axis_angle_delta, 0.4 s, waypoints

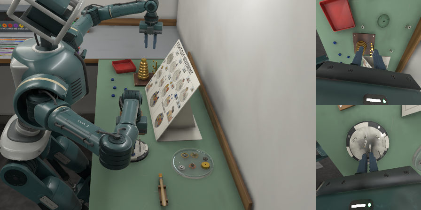R 330 -131 45, 0 1 -100, 100 2 0, 8. L 419 498 173, 0 -1 -100, 99 -12 1, 30. Base. Camera 329 -1206 935, 7 83 -55, 100 -5 5

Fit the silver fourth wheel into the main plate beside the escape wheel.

right position: 0.0 0.0 -0.8; gripper: 0.0
base: 0.0 0.0 0.0
